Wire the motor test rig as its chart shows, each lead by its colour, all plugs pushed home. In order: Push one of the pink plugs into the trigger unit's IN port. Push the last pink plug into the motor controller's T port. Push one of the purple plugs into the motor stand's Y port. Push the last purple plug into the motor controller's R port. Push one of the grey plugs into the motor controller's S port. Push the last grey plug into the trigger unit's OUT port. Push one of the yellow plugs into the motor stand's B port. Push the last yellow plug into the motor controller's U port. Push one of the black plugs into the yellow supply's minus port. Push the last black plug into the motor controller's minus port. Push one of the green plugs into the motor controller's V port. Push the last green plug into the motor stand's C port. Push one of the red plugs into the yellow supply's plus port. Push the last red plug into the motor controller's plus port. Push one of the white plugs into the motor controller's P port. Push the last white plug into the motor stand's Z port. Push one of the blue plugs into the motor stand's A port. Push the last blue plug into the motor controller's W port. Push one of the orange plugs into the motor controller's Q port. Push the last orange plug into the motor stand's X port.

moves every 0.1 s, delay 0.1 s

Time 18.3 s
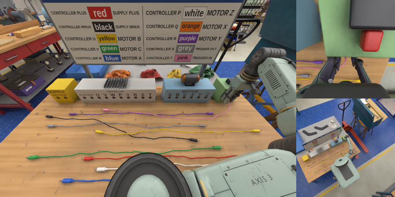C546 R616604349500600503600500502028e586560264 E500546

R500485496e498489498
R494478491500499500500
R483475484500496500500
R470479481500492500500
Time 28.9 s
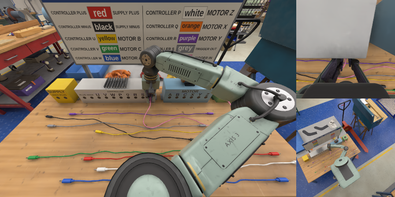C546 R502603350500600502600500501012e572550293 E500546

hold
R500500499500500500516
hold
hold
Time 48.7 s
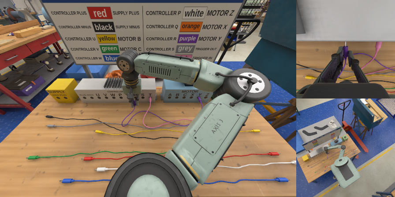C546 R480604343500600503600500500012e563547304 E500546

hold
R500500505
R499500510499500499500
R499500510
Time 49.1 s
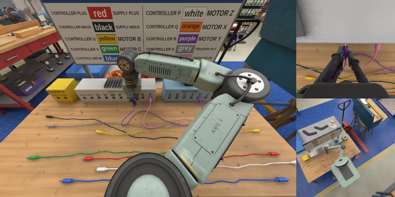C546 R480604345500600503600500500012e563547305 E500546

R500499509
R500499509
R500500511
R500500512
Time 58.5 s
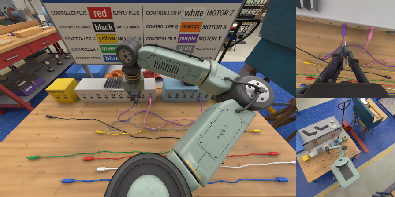C546 R486594337499600503599501510012e567552301 E500546

R509522512501506500500
R502517508
R500510503
hold
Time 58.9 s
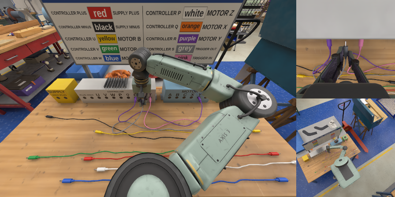C546 R491603343499600503600501500012e570557299 E500546

R500500500
hold
hold
hold
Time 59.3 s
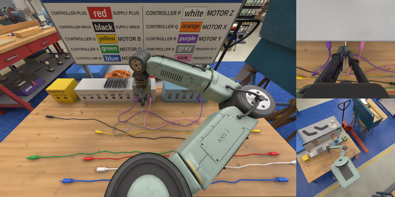C546 R491604343499600503600501500012e570557299 E500546

R499500504
R499500509499500499500
R499500510
R500500509
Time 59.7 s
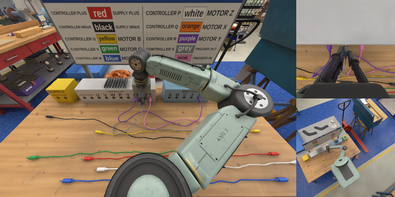C546 R491604345500600503600500500012e569557301 E500546

R500500510
R500500512
R500500512501500500500e497496502
R500500512
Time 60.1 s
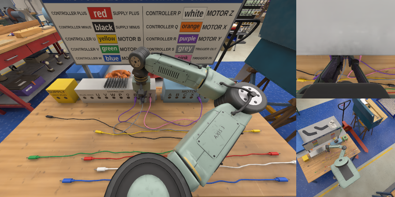C546 R491604348500600501600500500012e568558303 E500546

hold
hold
R500500503
R500500499
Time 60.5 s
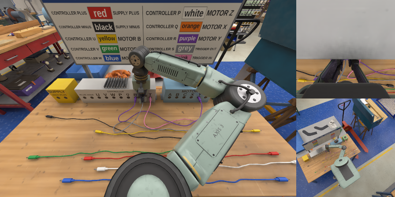C546 R491604350501600501600499501012e567556304 E500546

hold
R500500499
hold
hold
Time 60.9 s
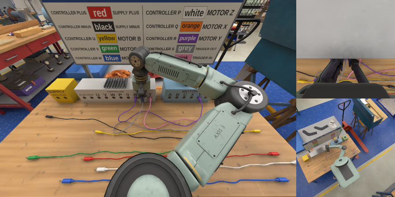C546 R491604349500600503600500500012e568556303 E500546

R500500499500500500516
hold
hold
hold
hold
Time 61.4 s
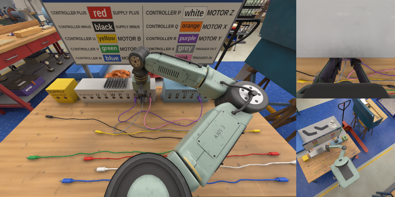C546 R491604349500600503600500500025e568556303 E500546

hold
R500494499
R500484496
R505478491500503500500
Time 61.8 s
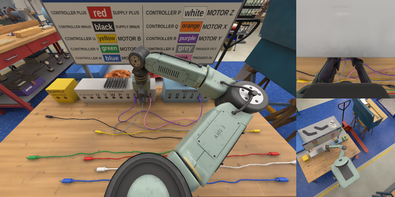C546 R491603349500600503600500500028e568556302 E500546

R513476486500509500500
R521480483500514500500
R526487482500517500500e516491470
R529492482499518500500e517492466
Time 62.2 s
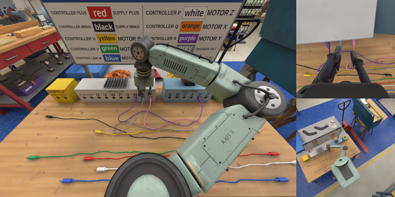C546 R496593343501600503599500488028e571552296 E500546

R530495484499518500500
R532497485499519500500
R533498486500518500500
R533499487500518500500
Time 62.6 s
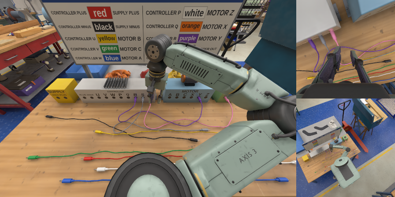C546 R510591336501600502592500461028e578550280 E500546

R532500487499518500500
R533500487499519500500e508499465
R533500488500518500500
R533500487500518500500
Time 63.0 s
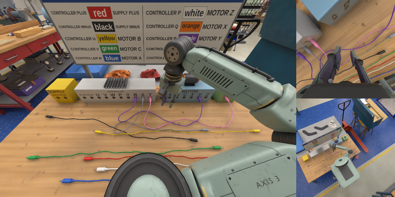C546 R524590330501600502577501436028e583551265 E500546

R533501487499519500500
R532500487499518499500e501498469
R533500487500518499500e496488463
R533501487500518500500e493484462
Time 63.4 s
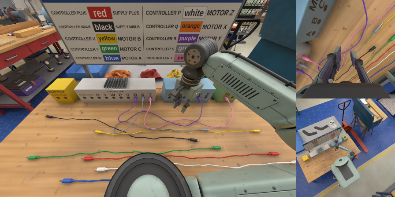C546 R539590324501600501556500417028e585552250 E500546

R532503487500519500500e494491469
R532506488500519500500e497500473
R531509488500518500500
R528511488500518500500
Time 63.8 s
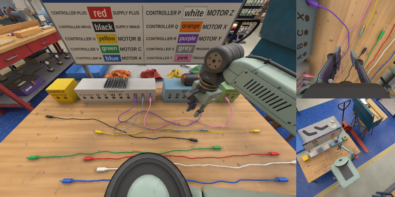C546 R553592319501600501531501405028e583549235 E500546

R524514489500516499500
R519513492499513499500
R513510494499509500500
R508506497500505500500
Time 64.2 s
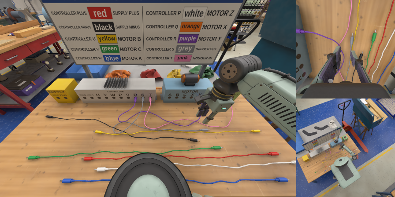C546 R564598314502600500507500400028e582552227 E500546

hold
hold
R500500500
hold
R501504498500500500497
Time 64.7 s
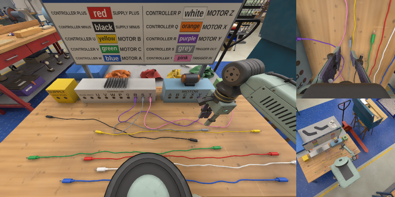C546 R566599313502600500502500400028e582553226 E500546

R502510495500500499500
R503518492500500499493e499507489
R504523491e499510487
R503523492500500499500e499509490
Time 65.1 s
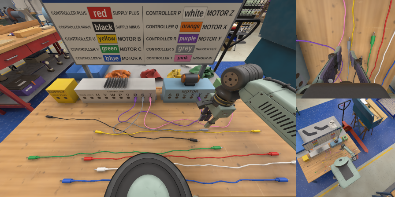C546 R567604311503600500502500400022e582555223 E500546

R501519496
R500515499
R500512500
R500507500
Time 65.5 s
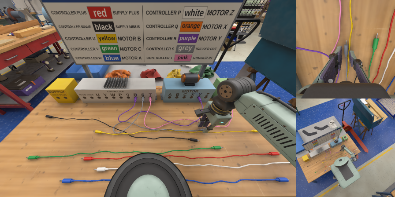C546 R568612309503600500502500400021e582558221 E500546

R500503500
hold
R500501500500500500479
hold
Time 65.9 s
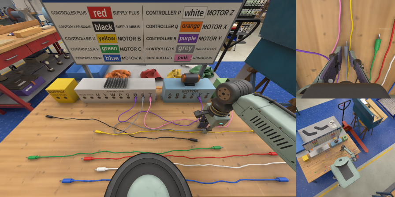C546 R568614309504600500502500400021e583559221 E500546

hold
hold
hold
hold
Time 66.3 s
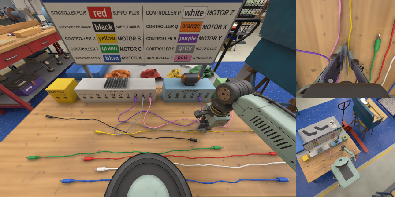C546 R568614309504600500502500400013e582559221 E500546

hold
hold
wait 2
R496490500500498500500
R494479501500495500500
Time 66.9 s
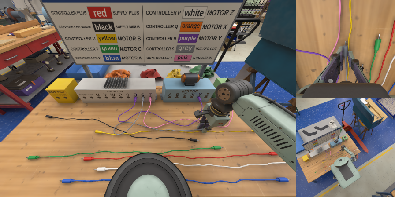C546 R568614309504600500502500400012e583559221 E500546

R500471503500490500500
R507468506500485501500
R513471509500483501500e501493509
R518474510500482500500e501493511
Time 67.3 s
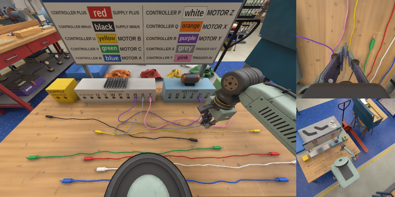C546 R568602310503600501517500401012e582556222 E500546

R522479511500482499500e501493510
R524484512500481499500e498485509
R526489513500481499500e499488509
R527492513500482499500e503500512
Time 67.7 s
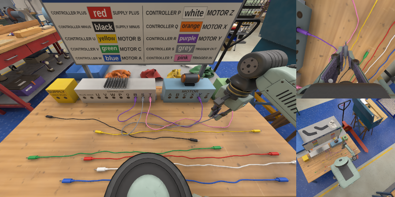C546 R577593315502600501544500410012e582552227 E500546

R529496513500482500500e505506514
R530498514500482500500e505506515
R530499514501482499500e504505514
R530500515501481499500e502499515
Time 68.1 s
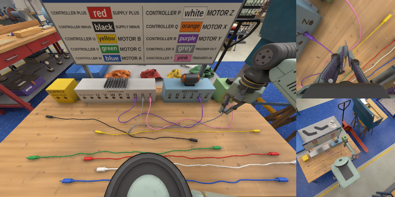C546 R590590321502600502567500426012e584553233 E500546

R531501515500481499500e500493516
R531500514500482499500e500495516
R530500514501482499500e502501518
R530500514501482499500
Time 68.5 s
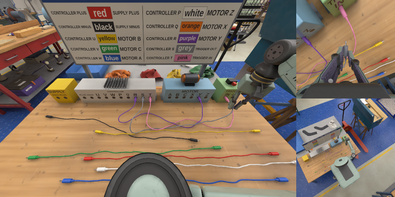C546 R604590327501600502586500448012e585552241 E500546

R530502515501482499500
R529504516500481499500
R527507516500481499500
R525511516501482499500
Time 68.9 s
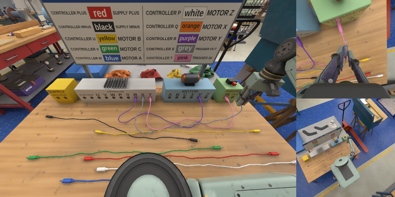C546 R617591334500600503597501474012e586555251 E500546

R521517517501485499500e500507521
R516521516500488498500
R508521512500492498500
R503519508
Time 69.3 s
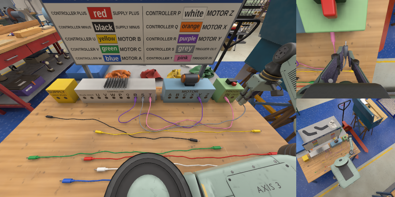C546 R626598341500600503600500498012e586558261 E500546

R500511504
hold
hold
hold
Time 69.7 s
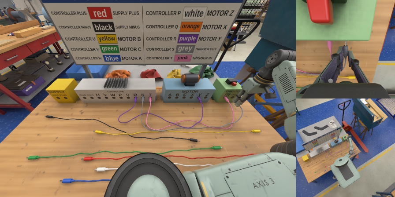C546 R627603343501600504600499500012e586561262 E500546

R500500504
R500500509500499501500
R500500510
R500500509
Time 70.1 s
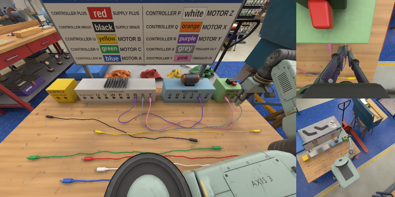C546 R627603345500600504600500501012e586561265 E500546

R500500509
R500499511
R500500512
R500500512
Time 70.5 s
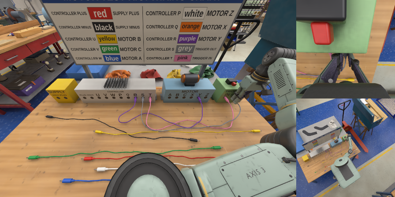C546 R627603348499600503600501501012e585562270 E500546

R500500511502500499500
R500500507
R500500502
R500500499
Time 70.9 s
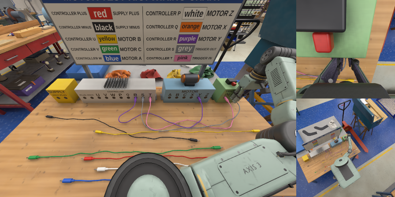C546 R627603350500600502600500501012e585562272 E500546

R500500498
Re500496497
R499499499
hold
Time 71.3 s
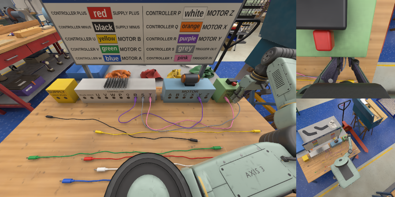C546 R627603349500600504600500501012e585561269 E500546

R499499499500500500516
hold
hold
hold
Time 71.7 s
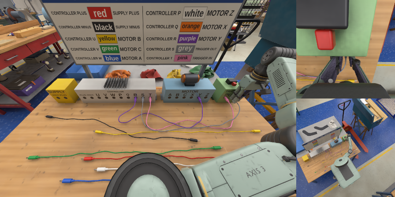C546 R627603349500600504600500501021e585561269 E500546

R501499499
R501490497
R500480494500501500500
R501478488500506500500
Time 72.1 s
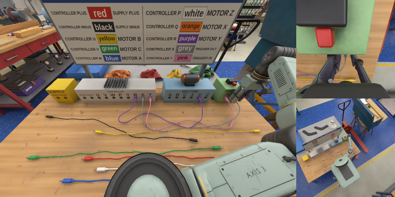C546 R627601349500600504600500501029e585560269 E500546

R502481484500513500500
R502487483500517501500
R502492483500518501500
R503495482499518500500e500492484
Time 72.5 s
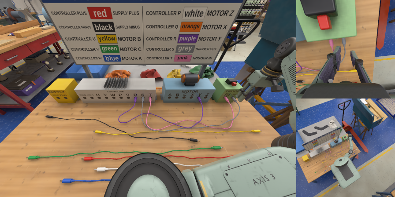C546 R628593342501600504599500484029e585556264 E500546

R503496482499519500500e500493484
R502496483500519500500
R502497483500518501500
R503498482500518501500
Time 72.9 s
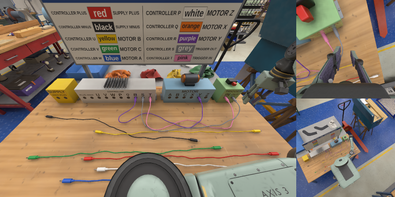C546 R629591335502600503590500456029e585554256 E500546

R503499481500519500500
R503500482500518500500e499495483
R503501482499518501500e498495485
R503501482499518501500
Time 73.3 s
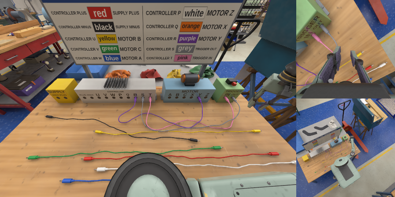C546 R630591327502600503574500433029e586553249 E500546

R503502483500519500500
R502504483500519500500
R502505483500518500500
R502507484500518500500
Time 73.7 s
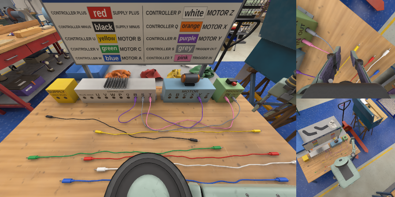C546 R631592319503600502552500415029e585553242 E500546

R503508484500519501500
R503509485500519501500e498500487
R502510486500518500500
R501510486499517500500
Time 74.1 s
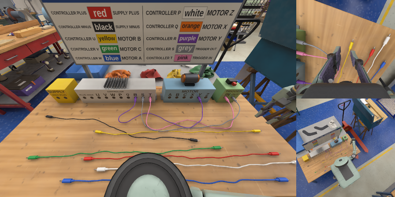C546 R632595312503600501526501403029e585554236 E500546

R502509487500515501500
R502506491500511500500
R501504495500507500500
R500502497
